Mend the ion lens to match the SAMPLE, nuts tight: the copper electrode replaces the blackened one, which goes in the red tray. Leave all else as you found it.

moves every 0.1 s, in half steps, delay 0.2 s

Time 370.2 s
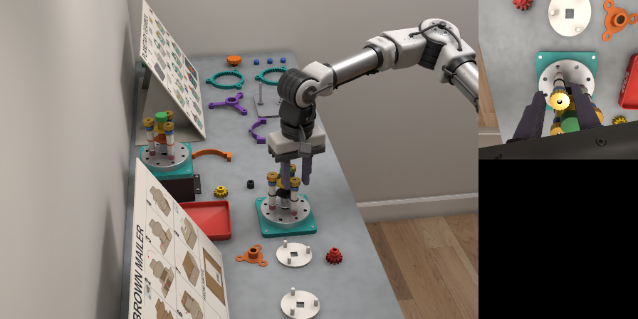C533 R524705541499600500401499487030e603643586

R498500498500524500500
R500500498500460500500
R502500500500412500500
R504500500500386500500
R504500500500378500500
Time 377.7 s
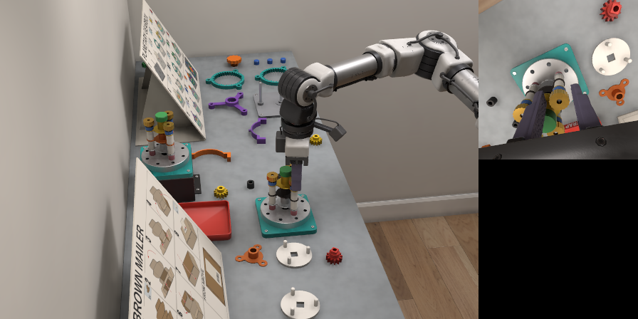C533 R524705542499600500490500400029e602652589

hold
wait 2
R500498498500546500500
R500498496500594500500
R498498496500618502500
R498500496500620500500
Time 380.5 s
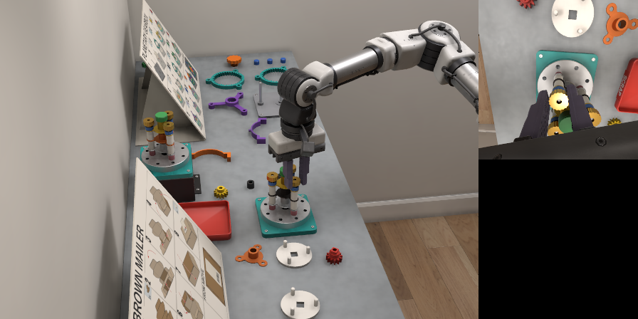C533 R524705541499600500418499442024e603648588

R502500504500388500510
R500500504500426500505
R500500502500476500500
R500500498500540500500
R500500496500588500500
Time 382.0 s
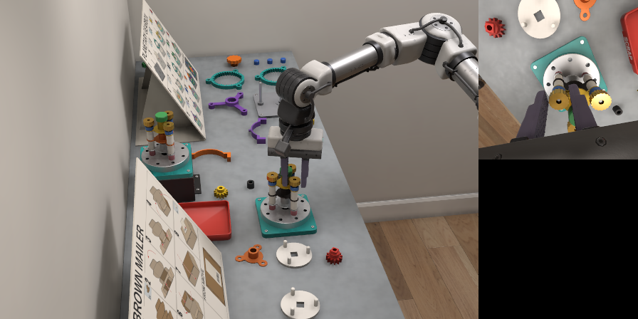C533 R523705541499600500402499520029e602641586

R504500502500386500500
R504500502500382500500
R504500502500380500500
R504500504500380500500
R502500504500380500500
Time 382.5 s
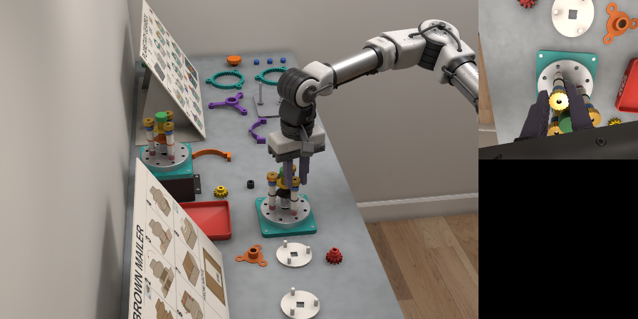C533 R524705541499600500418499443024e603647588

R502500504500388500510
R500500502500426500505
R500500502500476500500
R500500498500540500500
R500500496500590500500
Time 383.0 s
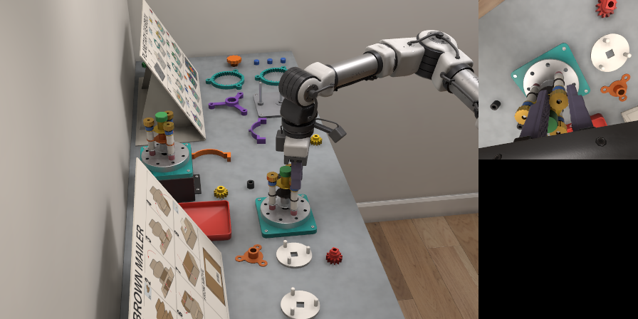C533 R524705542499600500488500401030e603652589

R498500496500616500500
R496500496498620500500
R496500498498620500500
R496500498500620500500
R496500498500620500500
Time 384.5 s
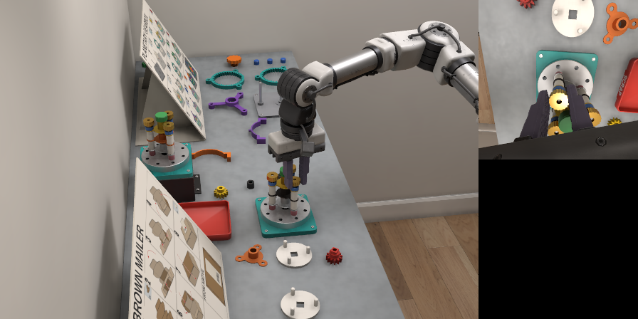C533 R524705541499600500418499443024e602648588

R502500504500388500510
R500500502500426500505
R500500502500476500500
R500500498500540500500
R498500498500590500500e502476496
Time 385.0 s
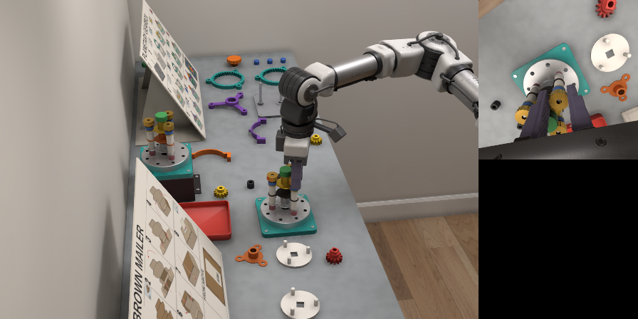C533 R524705542499600500488500401024e603653589

R498500496500614500500
R496500496500620500500
R498500496498620500500
R496500498500620500500
R496498500500620500500
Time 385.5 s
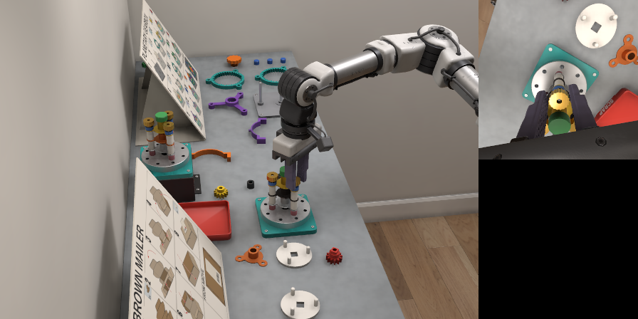C533 R524705541499600500420499440029e602647587

R496500498500612500486
R496500500500574500500
R498500500500522500500
R502500500500458500500
R504500500500410502500
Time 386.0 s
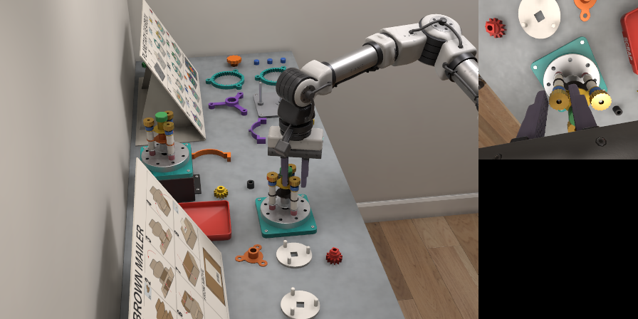C533 R523705541499600500402499520029e602642586

R504500500500386500500
R504500502500382500500
R504500502500380500500
R504500504500380500500
R502500504500380500500
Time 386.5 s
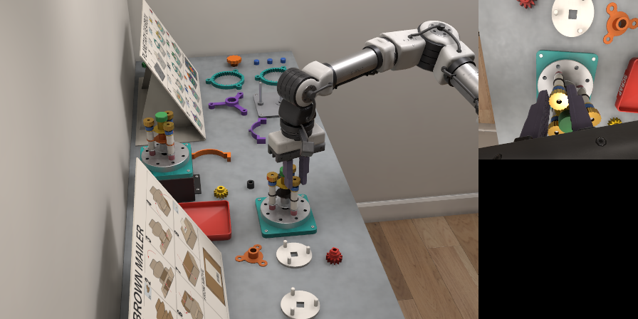C533 R524705541499600500418499443023e602648588

R502500504500388500510
R500500502500426500506
R500500502
R500500500500494500500
hold
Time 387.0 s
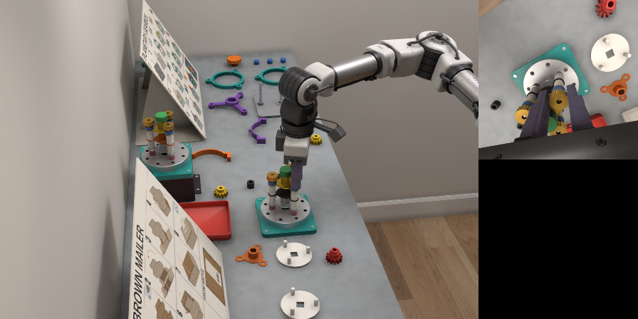C533 R524705542499600500488500401025e602653589

hold
hold
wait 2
R500500498498546500500
R500500498498594500500
R498500498500618500500
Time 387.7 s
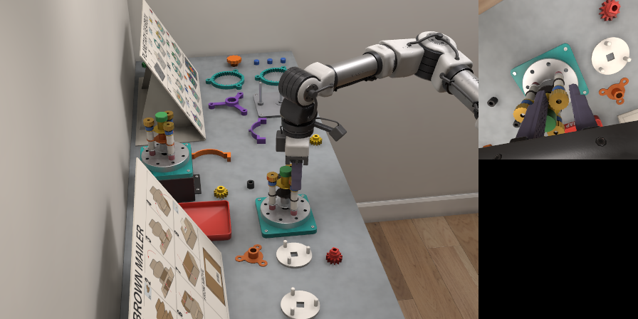C533 R524705542499600500487500401029e603652589

R496500496500620500500
R496500496500620500500
R496500498500620500500
R496498498500620500500e500466490
R496498498498612500485
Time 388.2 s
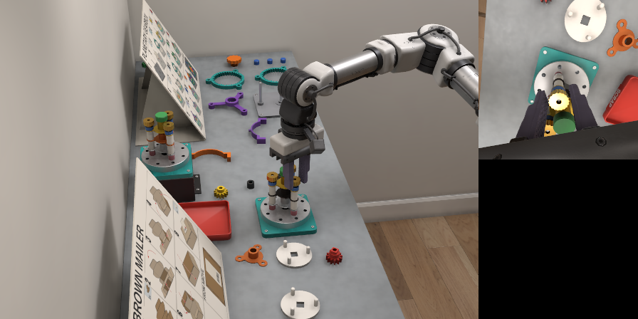C533 R524705541499600500409499458029e603646587

R498500500498574500500
R500500502500522500500
R502500500500458500500
R504500500500410500500
R504500502500386500500
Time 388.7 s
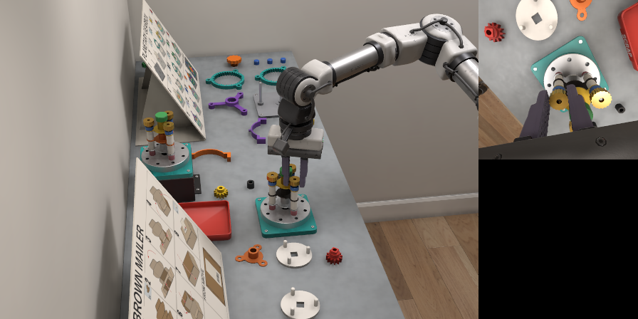C533 R523704541499600499401499517024e603643586

R504500502500382500500
R504500504500382502500
R504500504500380502500
R502500504500380502500
R502500504500388502510
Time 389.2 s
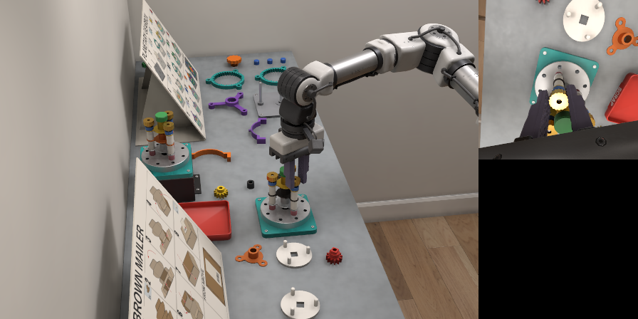C533 R524704542499600499431499427023e603650588

R500500504500426500506
R500500502500476500500
R500500498500540500500
R500502496500590500500
R498500496500616500500
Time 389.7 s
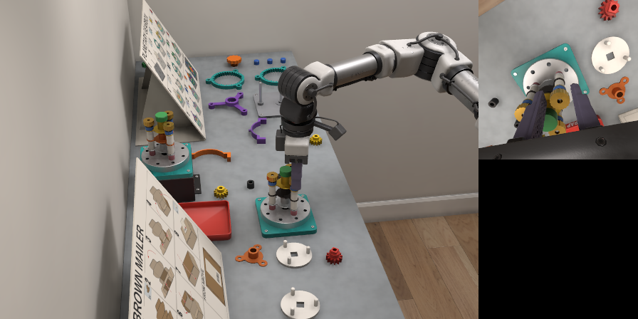C533 R524704542499600499485499401029e603652589

R496500496500620500500
R496500496500620500500
R496500498500620500500
R496500498500620500500
R496500498500612500485e502466492
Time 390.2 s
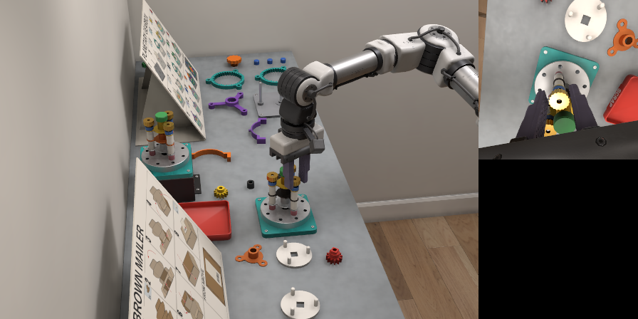C533 R524705541499600500409499459029e603646587

R498500500500572500500
R498498500500522500500
R502500500498458500500
R504500500500412500500
R504500502500386500500
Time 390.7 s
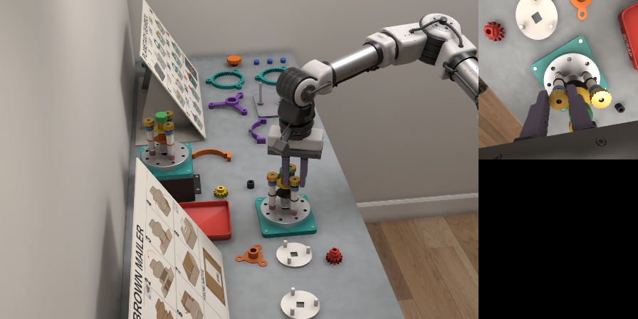C533 R523704541499600500401499517024e603642586

R504500502500380500500
R504500502500380500500
R504500504500380500500
R502500504500382500500
R502500504500388500510
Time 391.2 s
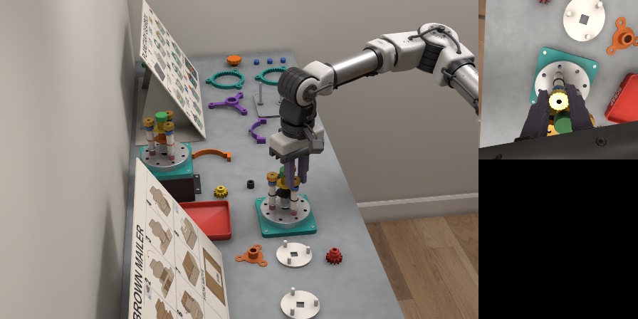C533 R524704542499600500431499427023e603650588

R502500502500426500506
R500500502500476500500
R500500498500540500500
R500500498500590500500
R498500496500614500500
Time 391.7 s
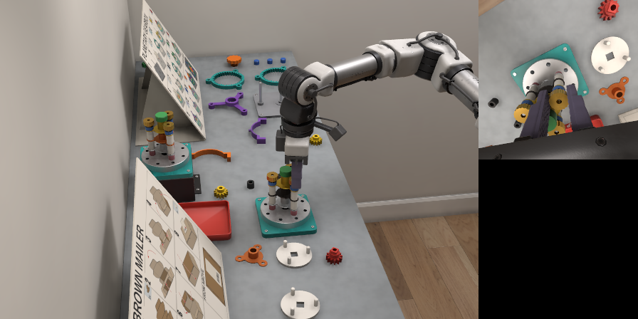C533 R524704542499600500485500401029e602652589

R496500496500620500500
R496500496500620500500
R496500498500620500500
R496500498500620500500
R496500498500612500485
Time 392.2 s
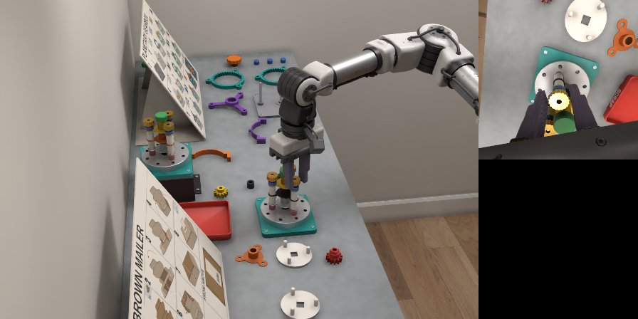C533 R524704541499600500409499459029e602646587

R498500500500572500500
R498498500500522502500
R502500500498460500500
R504500500500412500500
R504500502500386502500
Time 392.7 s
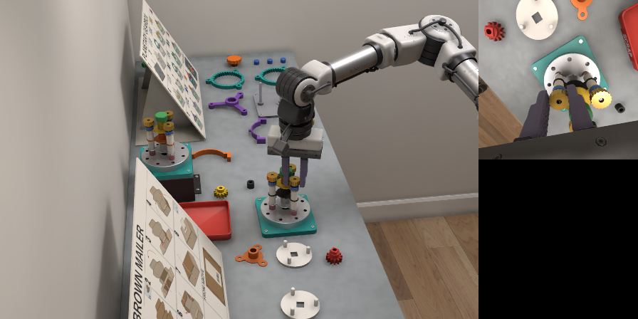C533 R523704541499600500401499517024e602643586

R504500502500380502500
R504500504500380500500
R504500504500380500500
R502500504500380500500
R502500504500388500510
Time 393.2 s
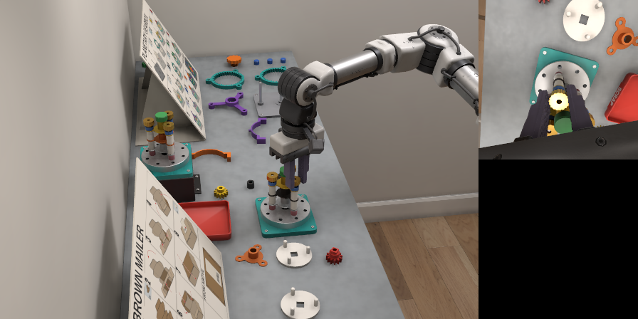C533 R524704542499600499431499427024e603650588

R500500504500426502506
R500500502500476500500
R500500498500540500500
R500500496500590500500
R498500496500616500500
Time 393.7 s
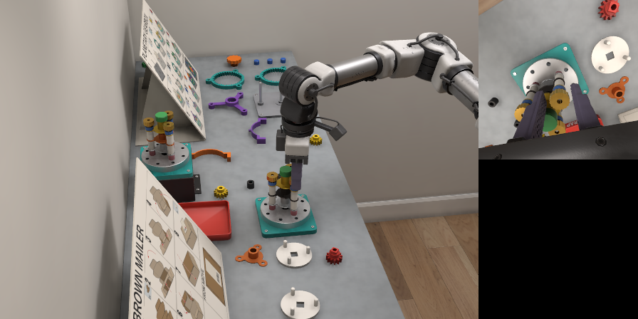C533 R524704542499600500485499401034e603653589

R496500496500620500500e500466492
R496500496500620500500
R496500496498620500500
R496500498498620500500
R496500500500612500485
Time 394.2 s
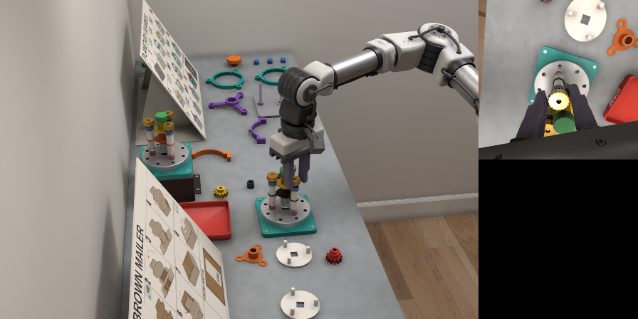C533 R524704541499600500409499459030e603645587

R498500500500572500500
R498498500500522500500
R502500500500458500500
R504500500500412500500
R504500502500386500500
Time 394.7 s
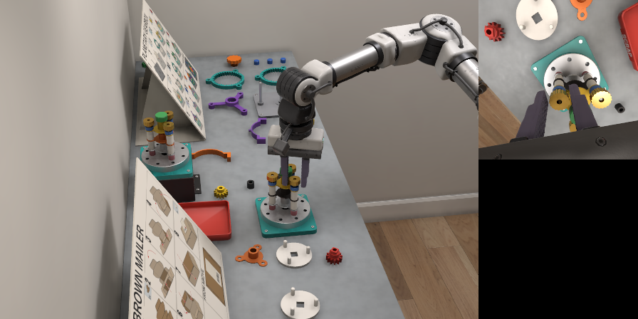C533 R523704541499600500401499517024e603643586

R504500502500382500500
R504500502500380500500
R504500504500380500500
R502500504500380500500
R502500504500388500510
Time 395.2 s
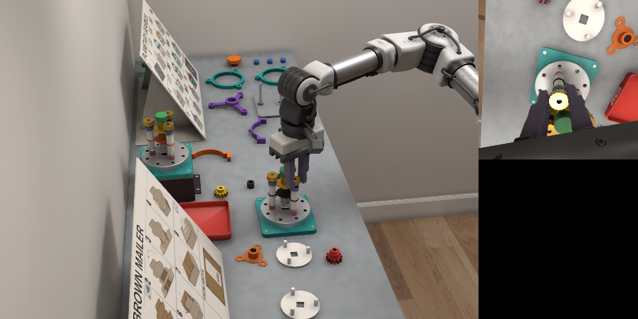C533 R524704542499600500431499427024e603650588

R500500502500426500506
R500500502500468500500
hold
hold
hold
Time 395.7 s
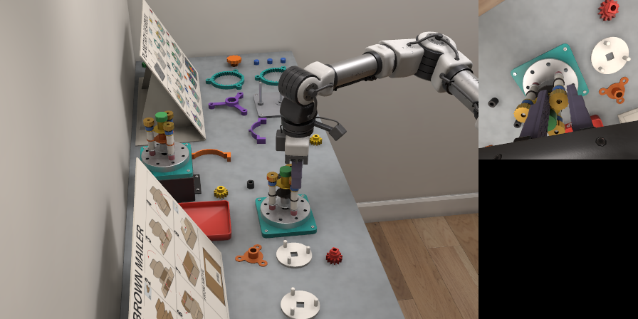C533 R524704542499600500489500401034e602653589

hold
hold
R500500498500546500500
R500502496500594500500
R500502496500618500500
R498500496500620500500
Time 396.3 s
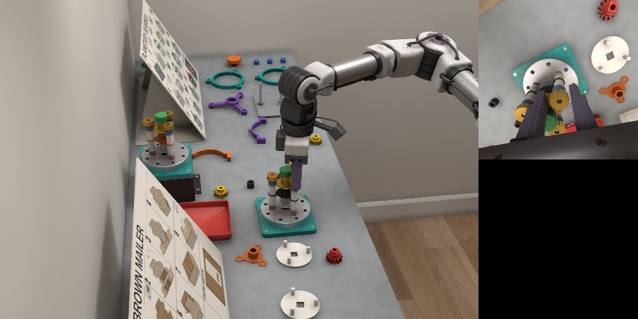C533 R524704542499600500470499405030e603651588

R496498496500620500500
R496498498500620500500
R496500498500620500500
R496500500500612500485
R496500500500574500500
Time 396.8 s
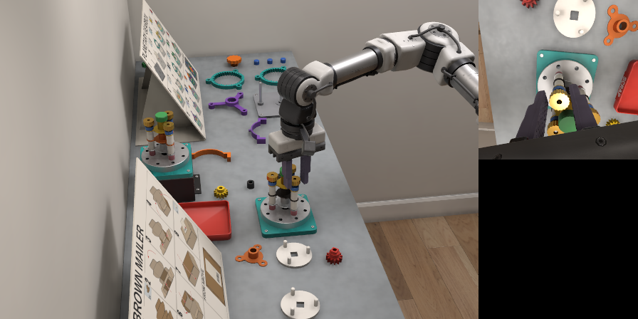C533 R524704541499600500402499478030e603645587

R498500500500522502500
R502500500498458502500
R504500500500410500500
R504500500500386500500
R504500500500380500500
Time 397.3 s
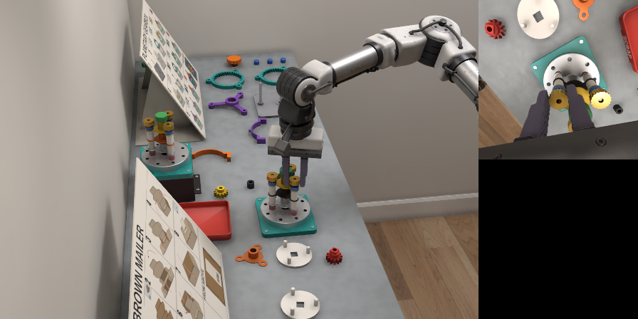C533 R523704541499600499400499502024e603645587

R504500502500380500500
R504500502500380500500
R504500504500380500500
R502500504500388500510
R502500502500426500505
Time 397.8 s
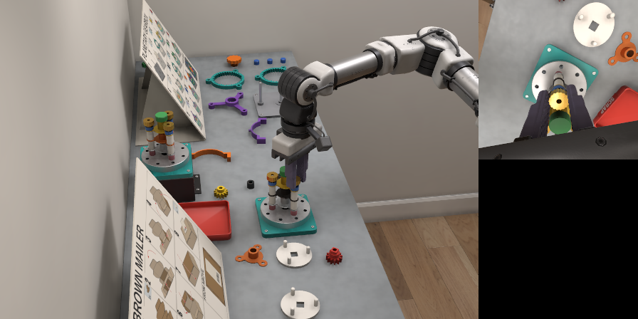C533 R524704542499600500448499415024e602652588

R502500500500476500500
R502500498500540500500
R500500498500590500500
R498500496500616500500
R496500496500620500500
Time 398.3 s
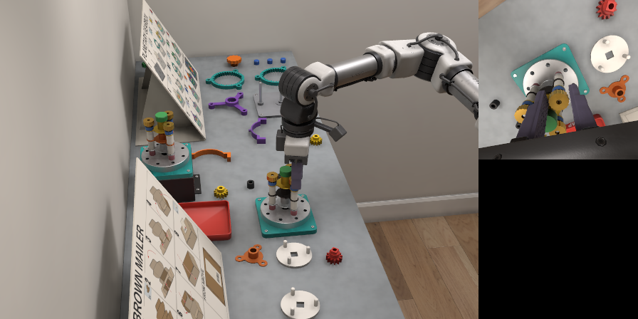C533 R525704542499600500469499405029e603652589

R496500496500620500500
R496500498498620500500e502468492
R496500500498620500500
R496498500500612500486
R496500500500572500500
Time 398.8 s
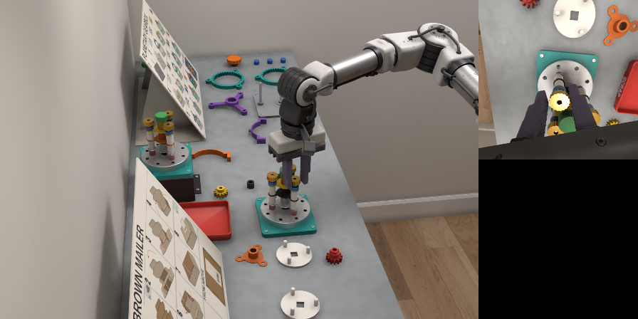C533 R524704541499600499402499479029e603645587

R498500500500522500500
R502502500500458500500
R504500500500412500500
R504500500500386500500
R504500502500380500500
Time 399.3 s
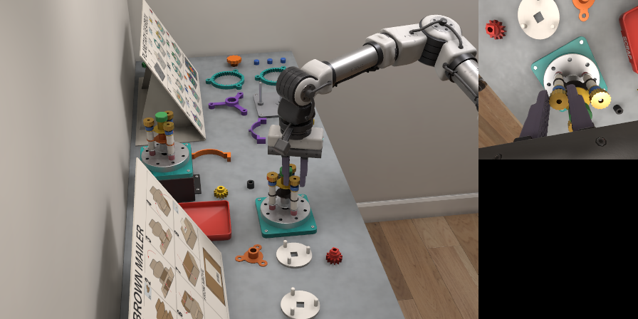C533 R523704541499600500400499501024e603644587

R504500502500380502500
R504500504500380502500
R502500504500380500500
R502502504500388500510
R502502502500426500505
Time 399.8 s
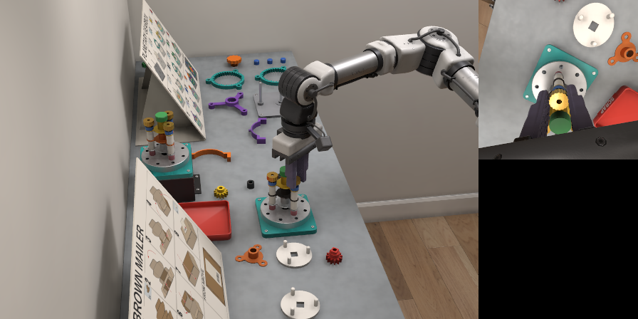C533 R524704542499600500448499415024e603651588

R500502500500476500500
R500502498500540500500
R500500496500590500500
R498498496500616500500
R496500498500620500500
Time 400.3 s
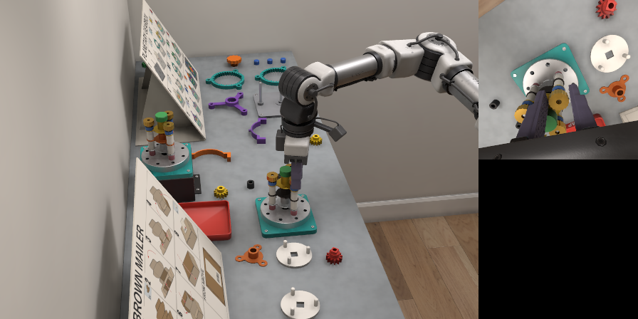C533 R524704542499600500469499405029e603652588

R496500498498620500500
R496500498498620500500
R496500498500620500500
R496500498500612500486
R498500500500572500500
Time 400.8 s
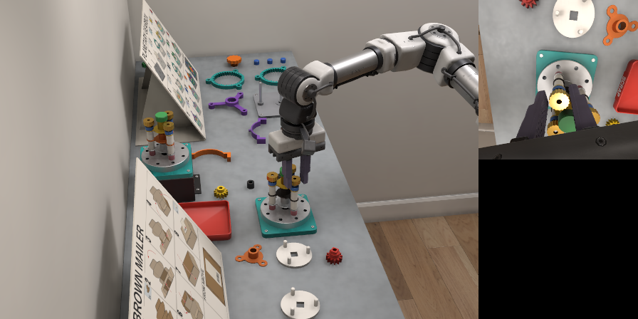C533 R524704541499600499402499479029e603645587

R498500502500522500500
R502500500500458500500
R504500500500412500500
R504500500500386500500
R504500500500380500500
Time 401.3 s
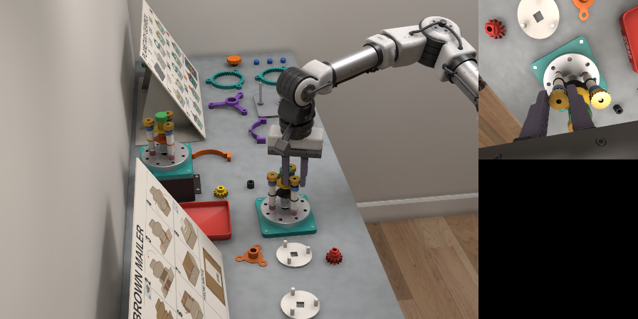C533 R523704541499600500400499501024e603645587

R504500502500380500500
R504500502500380500500
R504500504500380500500
R504500504500388502510
R502500502500426502505
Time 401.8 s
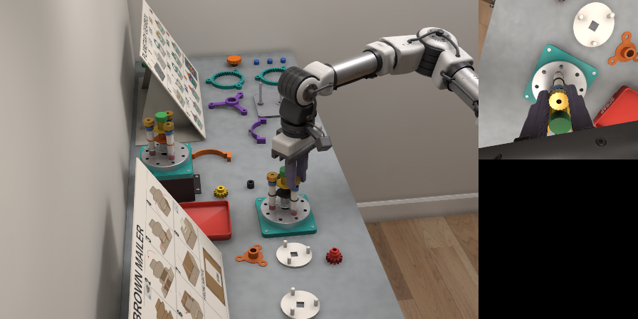C533 R524704542499600500448499415024e602652588

R502500500500476500500
R502500498500540498500
R500500496500590498500
R498498496500616500500
R496500496500620500500
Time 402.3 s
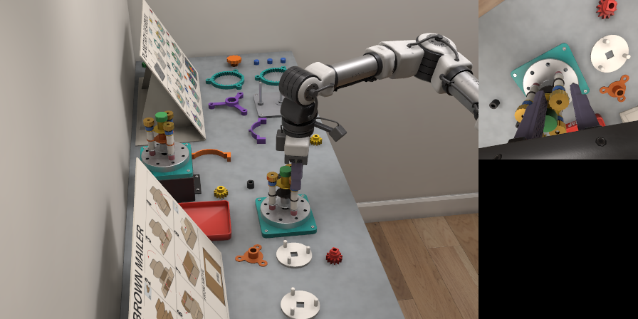C533 R524704542499600500469500405029e602652589

R496500498498620500500e504466494
R496500498498620500500
R496500500500620500500
R496500498500612500486
R498500500500574500500
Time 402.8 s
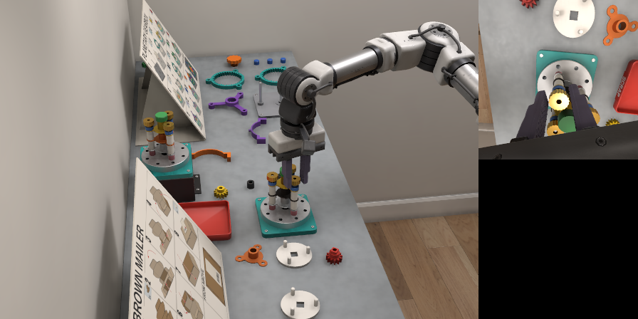C533 R524704541499600499402499478029e603644587

R498498500500522500500
R502500500500458500500
R504500500500410500500
R504500500500386500500
R504500502500380500500
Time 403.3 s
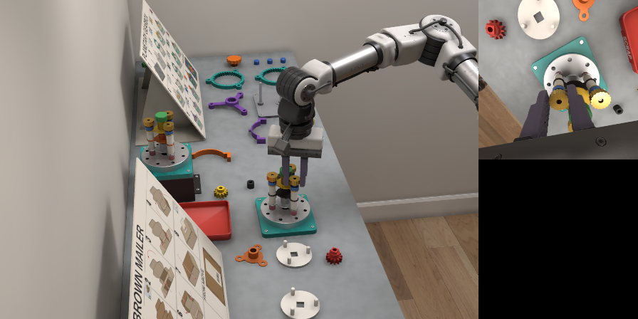C533 R523704541499600499400499501024e603644587

R504500502500380500500
R504500504500380502500
R502500504500382502500
R502500504500390500500
R500498502500426500500
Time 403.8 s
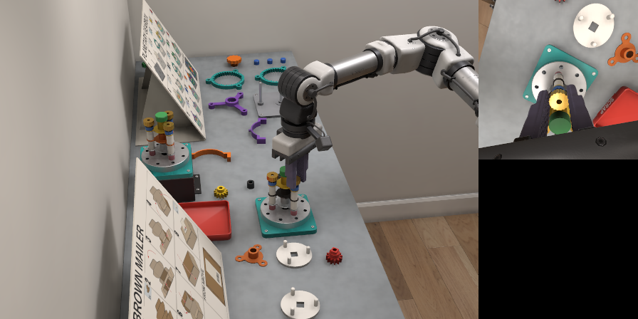C533 R524704542499600499448499415024e603651589

R500496502500468500500
hold
hold
hold
R500484500
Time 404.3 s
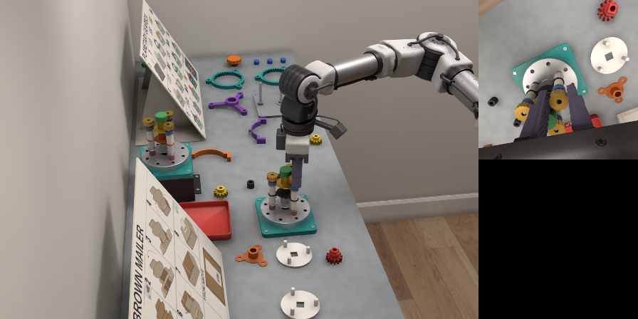C533 R524704542499600499489499401024e603653589

R502470500
R502456500
R508452502
R524460507
R547476514500504500500
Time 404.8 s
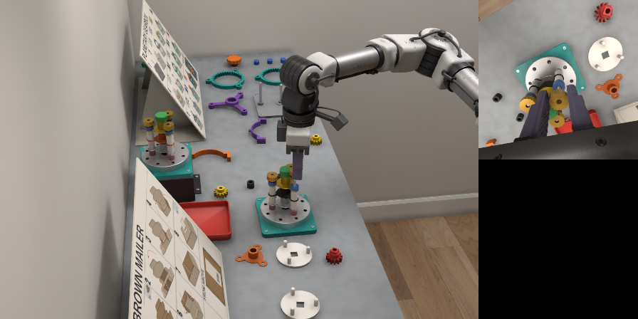C533 R525696542499600499488499401024e603649588

R573492522500506500500
R591504527500506500500
R589526525500506498500
R571550520
R544580513500504498500
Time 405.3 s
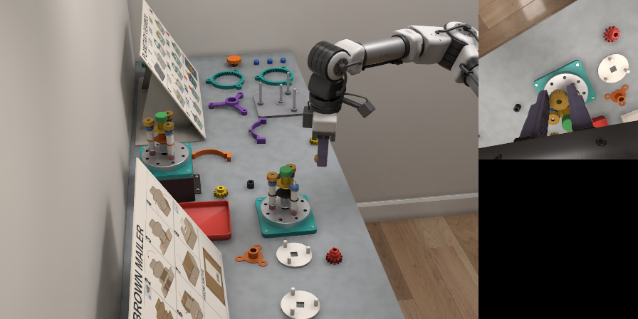C533 R543695548498600499484499401024e621650593

R522602507
R508612502
R502610500
R500594500
R500572500
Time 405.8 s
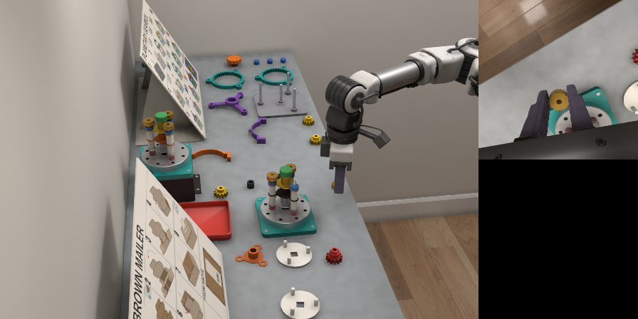C533 R549719549499600499483499402024e628662595

R500548500
R500530500
R500518500
R500514500
hold
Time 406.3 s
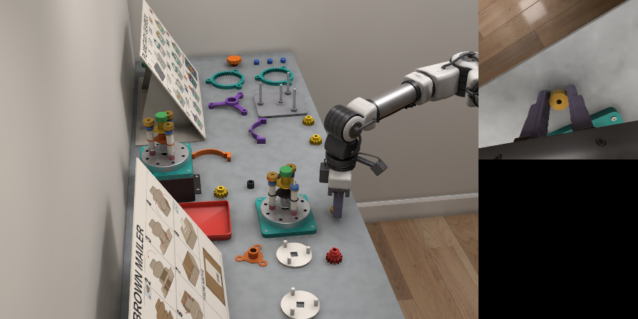C533 R549731549499600500483499402024e628668596

hold
hold
R500504498500500500510
hold
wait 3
R500500500
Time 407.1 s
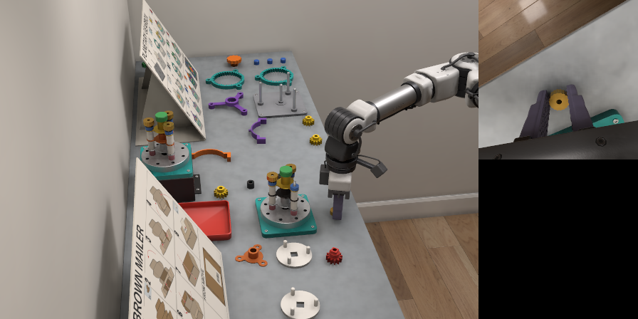C533 R549732549499600500483500402033e627669596

R500496500
R500486500
R500472500
R500450500
R500430500
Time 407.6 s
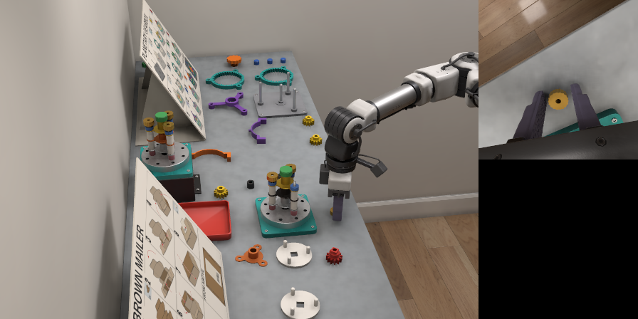C533 R549730549499600500483499402034e628667596

R500410500
R500396502
R498390502500502500500
R496394502500506500500
R490414502500514498500
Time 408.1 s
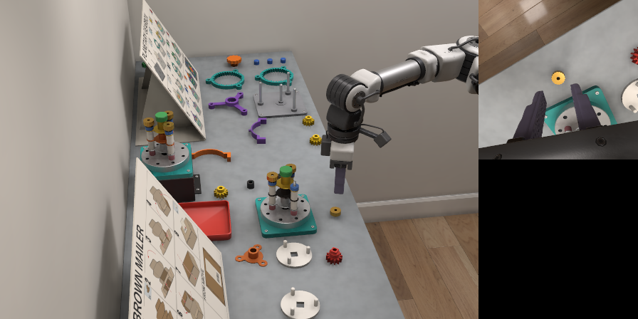C533 R549707549498600500482499402034e628656595

R484438505498524498500
R478466505498532500500
R474486507500536500500
R472496507500540500500
R472500507500540500500
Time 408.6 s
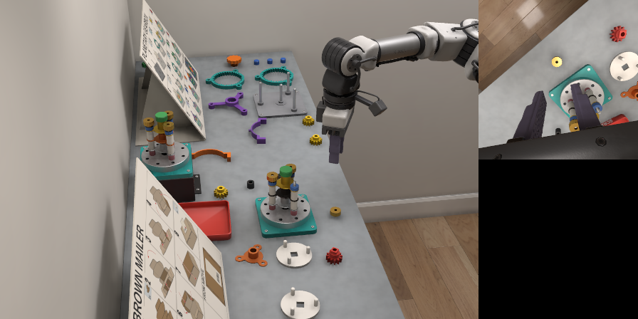C533 R545693550499600499462499408034e625647593

R472502507500540500500
R472502507500540500500
R472500507500540500500
R474500507500540500500
R474500509500540500500
